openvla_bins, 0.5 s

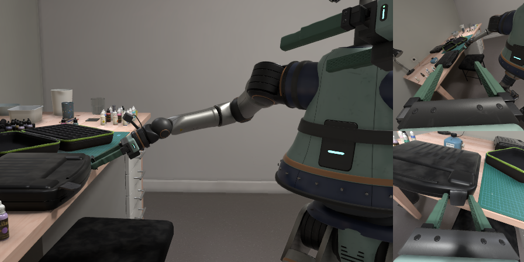R -310 97 1205, -87 46 -15, -26 -18 95, 50. L 159 -104 534, -54 6 84, 83 24 51, 80. Camera 340, 1 -98 -17

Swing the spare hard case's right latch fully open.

128 128 128 135 133 101 2 128 128 128 128 128 128 255
